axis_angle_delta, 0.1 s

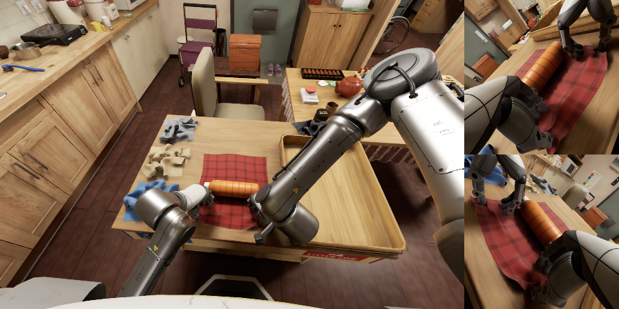R 381 -64 16, 0 0 -100, 90 44 1, 32, tips 14 26 134, 25 78 136, 7 70 135, -11 71 131. L 388 126 16, 1 -1 -100, -87 50 -1, 35, tips 14 -25 135, 25 -78 136, 7 -73 135, -11 -71 131. Base. Camera 129 5 642, 63 4 -77, 7 -100 0

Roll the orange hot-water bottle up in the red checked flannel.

right position: 0.0 -0.1 -0.3; rotation: -0.72 0.67 -0.18 0.2; gripper: 2.4; thumb: 0.1 0.4 0.0; index: 0.0 -0.2 0.0; middle: 0.0 -0.5 0.0; ring: 0.0 -0.5 0.0
left position: -0.1 0.1 -0.3; rotation: 0.58 0.81 -0.06 0.5; gripper: 1.6; thumb: 0.1 -0.6 0.0; index: 0.0 0.1 0.0; middle: 0.0 0.5 0.0; ring: 0.0 0.5 0.0
base: 0.0 0.0 0.0
